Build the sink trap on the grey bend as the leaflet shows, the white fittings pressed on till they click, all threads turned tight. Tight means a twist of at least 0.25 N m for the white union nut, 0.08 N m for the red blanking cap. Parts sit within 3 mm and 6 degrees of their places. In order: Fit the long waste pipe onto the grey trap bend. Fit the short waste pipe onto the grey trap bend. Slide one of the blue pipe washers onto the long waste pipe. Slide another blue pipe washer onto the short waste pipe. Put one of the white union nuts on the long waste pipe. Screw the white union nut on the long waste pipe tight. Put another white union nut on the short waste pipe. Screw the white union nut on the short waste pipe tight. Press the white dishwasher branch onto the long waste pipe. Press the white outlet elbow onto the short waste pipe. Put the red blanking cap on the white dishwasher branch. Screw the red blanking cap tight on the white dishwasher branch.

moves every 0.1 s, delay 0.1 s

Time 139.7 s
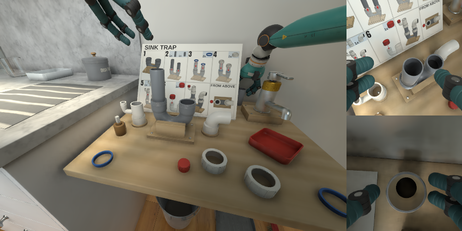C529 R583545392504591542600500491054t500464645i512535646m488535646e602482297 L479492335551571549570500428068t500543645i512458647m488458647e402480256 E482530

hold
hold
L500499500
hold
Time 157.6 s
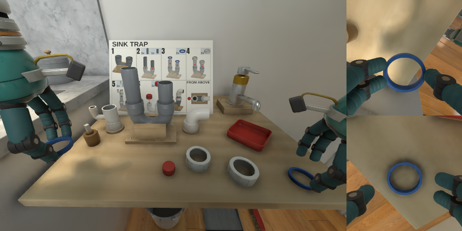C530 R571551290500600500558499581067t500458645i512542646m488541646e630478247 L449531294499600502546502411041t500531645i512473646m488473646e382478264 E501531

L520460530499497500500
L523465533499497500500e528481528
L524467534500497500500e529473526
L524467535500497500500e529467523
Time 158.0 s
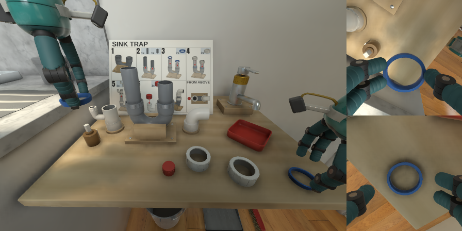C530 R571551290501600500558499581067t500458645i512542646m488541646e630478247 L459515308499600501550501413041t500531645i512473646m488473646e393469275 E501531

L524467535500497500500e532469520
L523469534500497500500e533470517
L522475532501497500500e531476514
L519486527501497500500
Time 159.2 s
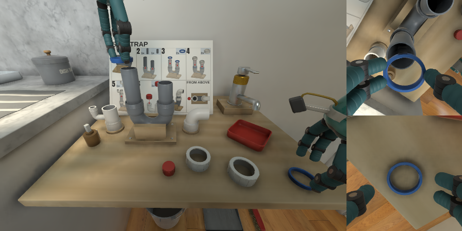C530 R572551290500600500558499581067t500458645i512542646m488541646e630478247 L472504328499600501556501417041t500531645i512473646m488473646e412458285 E501531

L507511509
L505514507
L502515503
L500520500
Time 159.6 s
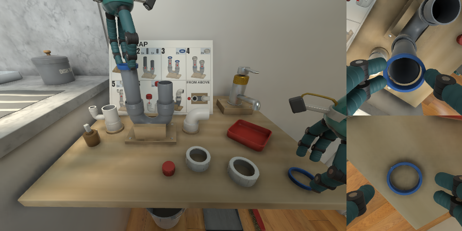C530 R571551290500600500558499581067t500458645i512542646m488541646e630478247 L474509331499600501556501417041t500531645i512473646m488473646e415461286 E501531

L500525499
L500528500
L500528500
L499526500
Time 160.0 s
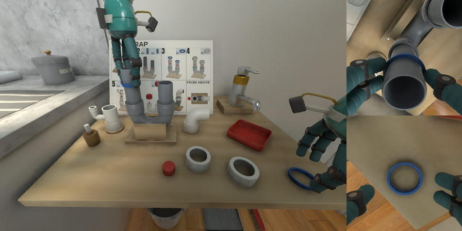C530 R571551290500600500558499581067t500458645i512542646m488541646e630478247 L474521330499600501556501417041t500531645i512473646m488473646e414467286 E501531

L500524500
L500519500
L500513500
L500506500
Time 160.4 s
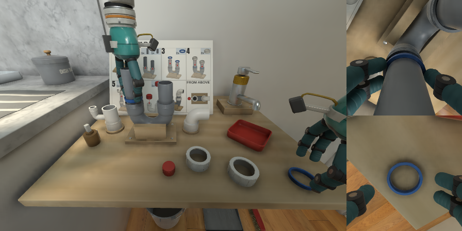C530 R571551290500600500558499581067t500458645i512542646m488541646e630478247 L474529331499600501556501417041t500531645i512473646m488473646e414471286 E501531

hold
hold
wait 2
R499507500t500504500i500497500m500497500 L500501500t500494499i500504499m500504499
R499513500t500516498i500488499m500488499 Lt500501500i500501500m500501500
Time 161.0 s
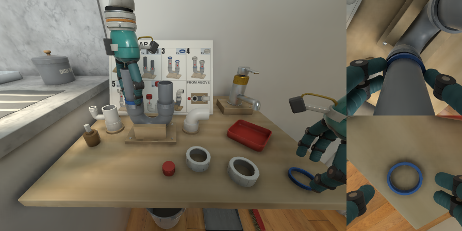C530 R571552290500600500558499581066t500458645i512542646m488541646e630479247 L474529331499600501556501417042t500531645i512472646m488472646e414471286 E501531

R499515500t500505500i500496500m500497500 Lt500502500i500499500m500499500
R499513500t500517497i500486499m500486499 Lt500503500i500497500m500497500
R499510500t500494501i500503501m500503501 Lt500503500i500496500m500496500
R500507500 Lt500508500i500491500m500490500
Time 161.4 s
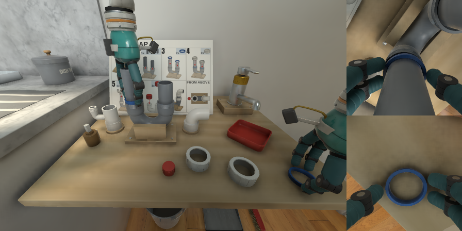C530 R571558290500600500558500581043t500471644i512531646m488531646e629482248 L474530331499600501556501417047t500534645i512470646m488470646e414471286 E501531

Rt500489502m500507501 Lt500515500i500484500m500483500
Rm500506501 Lt500512500
Ri500503501m500506501 Li500490500
Ri500503501m500506501
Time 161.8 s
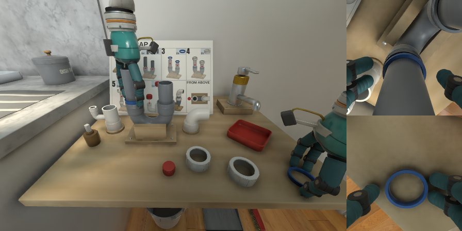C530 R571558290500600501558499581055t500463645i512536646m488535646e629482248 L474530331499600501556501417075t500547645i512455646m488454647e414471286 E501531

Rt500503500i500497500m500498500
Rt500512500i500488500m500489500
hold
Rt500512500i500489500m500489500
Rt500504499i500498500m500498500
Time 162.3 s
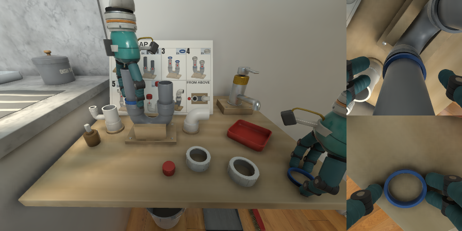C530 R571558290500600500558500581043t500468646i512528647m488529647e629482248 L474530331499600501556501417077t500548645i512454646m488453646e414471286 E501531

Rt500508498i500496499m500496499
Rt500512496i500493498m500493498
Ri500494498
Rt500513497i500492498m500492498
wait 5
L500486500
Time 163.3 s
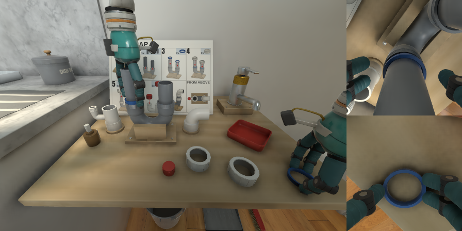C530 R571558290500600501558499581041t500470645i512528646m488528646e629482248 L474530331499600501556501417077t500548645i512454646m488453646e414471286 E501531

R501502500 L500471500
R501499500 L501457500
R500493500 L501450500500500499500
R494479504 L500446500501502495500
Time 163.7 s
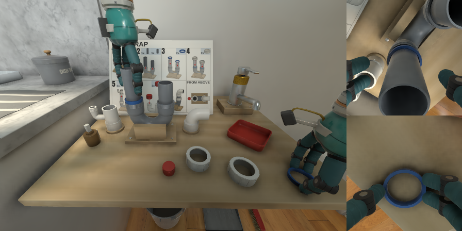C530 R571557290500600500558500581041t500470645i512528646m488528646e629481248 L474515330500600501556501417077t500548645i512454646m488453646e414462286 E501531

R485468508 L502450496503504491500
R473467514 L511473482505505487500
R464472519e477498533 L523498468506506484500
R460475521 L529514462505506484500
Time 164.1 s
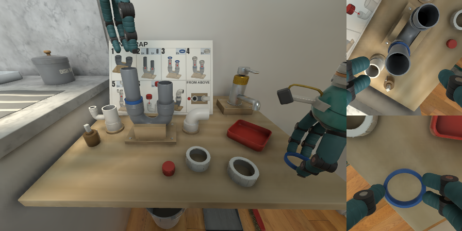C530 R562545294500600501558499581041t500470645i512528646m488528646e623479257 L478499325515599507551498414077t500548645i512454646m488453646e406460283 E501531

R460474522 L530518461506506485500
R460474521 L530521461506506485500
R460474521 L530522461506505485500
R460475521 L529524462507505485500
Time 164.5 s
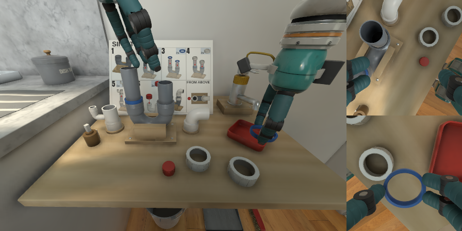C530 R545533304500600500558500581041t500470645i512528646m488528646e609478272 L492507308538592513542496409077t500548645i512454646m488453646e399470279 E501531

R460475521 L528528464507505486500
R460475521 L523537470507505486500
R461474521501500500500 L518543477507505487500
R460475521 L511544485506504489500
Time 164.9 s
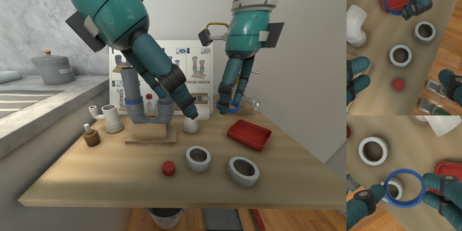C530 R527522313500600500558500581041t500470645i512528646m488528646e591473283 L503521293557580518534498406077t500548645i512454646m488453646e396487274 E501531

R460475521 L505542492504503491500
R461475521 L501534496503501494500
R461476521 L500523499502501496500
R465484519 L499512500
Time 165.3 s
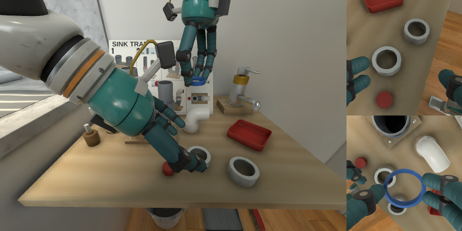C530 R510511323500600500558500581041t500470645i512528646m488528646e571466289 L506537290567571521530500405077t500548645i512454646m488453646e393499266 E501531

R471494516
R482505510
R493513504
R500511501
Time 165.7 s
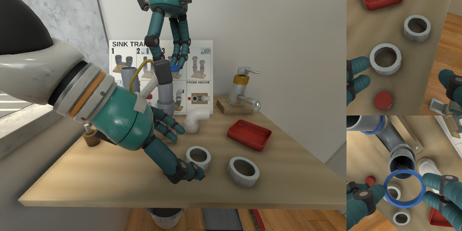C530 R499510329500600500558500581041t500470645i512528646m488528646e561465290 L506539290568571520529500404077t500548645i512454646m488453646e393500266 E501531

hold
hold
L500500500
R499501500
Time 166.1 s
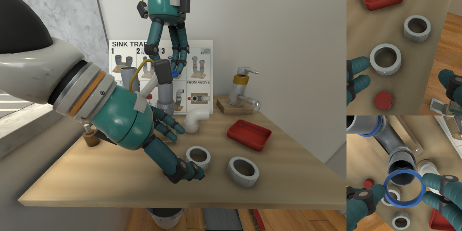C530 R499512329500600501558499581041t500470645i512528646m488528646e561465290 L506538290568571520529500404077t500548645i512454646m488453646e392500266 E501531

R495506501
R491511503
R493512503
R497512501
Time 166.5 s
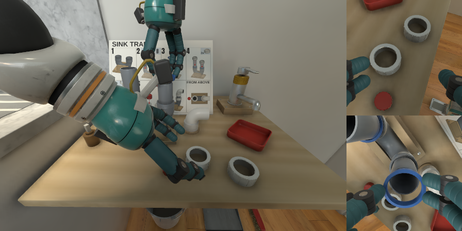C530 R497515330500600501558500581041t500470645i512528646m488528646e559467290 L506539290568571520529500404077t500548645i512454646m488453646e393500266 E501531

R500517500
R500522500
R500523500
R500521500
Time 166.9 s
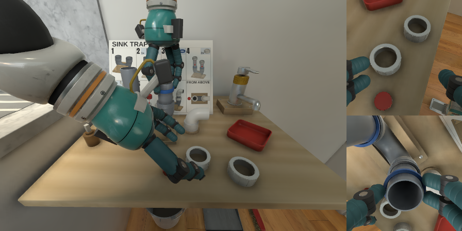C530 R497524330500600501558500581041t500470645i512528646m488528646e559471290 L506538290568571520529500404077t500548645i512454646m488453646e393500266 E501531

R500516500
R500511500
R500506499
hold
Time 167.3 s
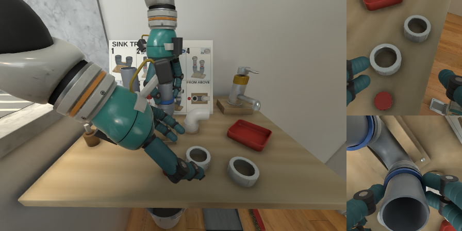C530 R497529330500600501558499581041t500470645i512528646m488528646e559474289 L506538290568571520529500404077t500548645i512454646m488453646e393500266 E501531

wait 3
Rt500506499i500496499m500496499
Rt500499500i500499500m500499500
Rt500498500i500501500m500501500
Rt500497500i500503500m500503500
Rt500497500i500504500m500504500
Rt500493500i500509500m500508500
Rt500485500i500516500m500516500
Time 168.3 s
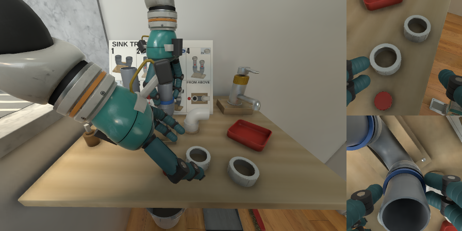C530 R497529330500600501558499581048t500466645i512531646m488532646e559474289 L506539290568571520529500404077t500548645i512454646m488453646e393500266 E501531

Rt500487500
Rm500510500
hold
Ri500502500
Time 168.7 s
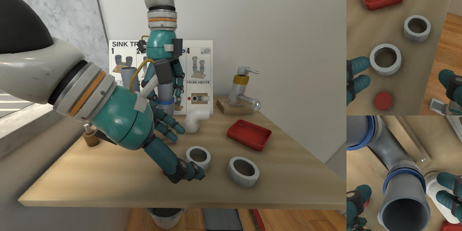C530 R497529330500600501558499581077t500452645i512546646m488546646e559474289 L506538290568571520529500404077t500548645i512454646m488453646e393500266 E501531

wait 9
R500493501
R500479501
R501465500500502499500 L500498500497496500500
R503455499500504499500 L500494500491491501500
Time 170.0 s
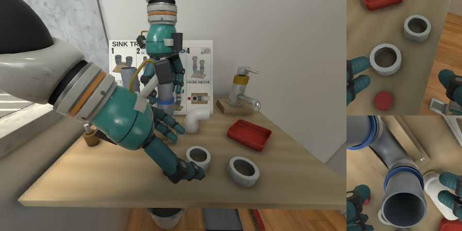C530 R497523330500600501559499581077t500452645i512547647m488547646e559469290 L506538290567571521530499405077t500548645i512454646m488453646e393500266 E501531

R514465495500508500500 L501491500485485503500
R532492488499512501500 L502488500480479504500e515495514
R546514484499514500500 L503489502478476504500e518496516
R549519483499514500500 L504492503479474504500e521498515
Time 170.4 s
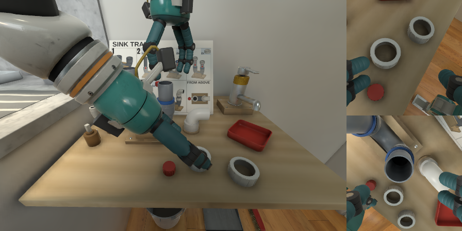C530 R506514326500600501569499572077t500452645i512547647m488547646e572468289 L506534290559578518554479418077t500548645i512454646m488453646e399499271 E501531

R548519482499514500500 L504497504480473505500
R547517482500514500500e548515483 L505499505481473505500
R547519482499513500500 L506503506481472505500
R548520483499513500500 L507506508483472506500
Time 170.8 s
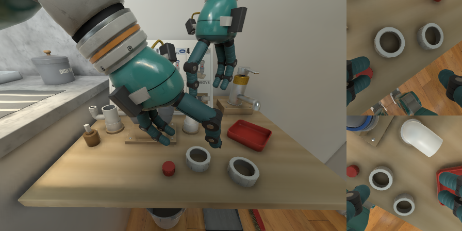C530 R527522318500600501583499556077t500452645i512547647m488547646e594474281 L508534292547587515582463456077t500548645i512454646m488453646e409499277 E501531

R548519483499514500500 L508508508484471506500
R548519483499514500500 L508509508485470507500
R545518484500513500500 L508509508486470507500
R540516485500512500500 L508509509488470507500
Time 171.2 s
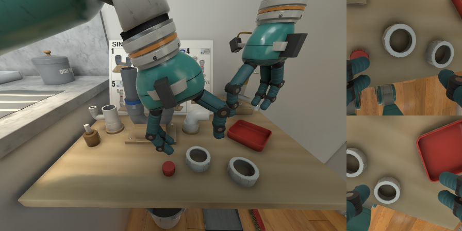C530 R548530310500600500593500537077t500452645i512547647m488547646e612477269 L511537296532594510594467505077t500548645i512454646m488453646e421501280 E501531

R531515488499509500500 L508509509489469508500
R519515493499506500500 L508509508490469508500
R509511497500504500500 L508509508491468508500
R502505499 L507510508492468509500
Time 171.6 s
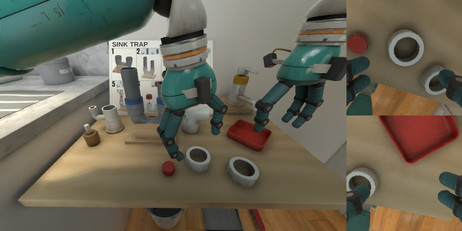C530 R560537306500600500597500525077t500452645i512547647m488547646e620478262 L514542299518598505583482552077t500548645i512454646m488453646e434502282 E501531

R500501500 L507510507494470509500e524493505
L505511505496473508500e520492505
L503510504497478507500
L502509501498484505500
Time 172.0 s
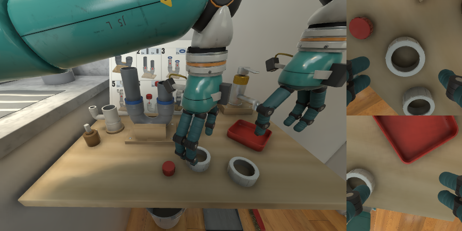C530 R560537306500600500597500524077t500452645i512547647m488547646e620478262 L516546302504600501554497584077t500548645i512454646m488453646e443499284 E501531

L501506500499490503500e505497501
L500503500
hold
hold
